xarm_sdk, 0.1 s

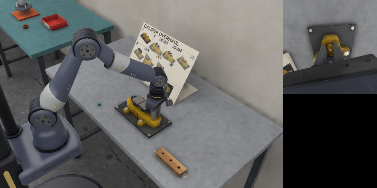R 496 -222 70, 0 1 -100, -97 -24 0, 21. Base. Camera -194 -954 1043, 49 59 -64, 77 -63 0
arm.set_servo_cartesian([496.0, -222.4, 70.1, -179.9, 0.4, -76.0])
arm.set_gripper_position(160)
base.move(0.0, 0.0, 0.0)

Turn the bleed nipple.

arm.set_servo_cartesian([496.2, -222.6, 70.0, -179.8, 0.3, -75.4])
base.move(-0.1, 0.0, 0.0)
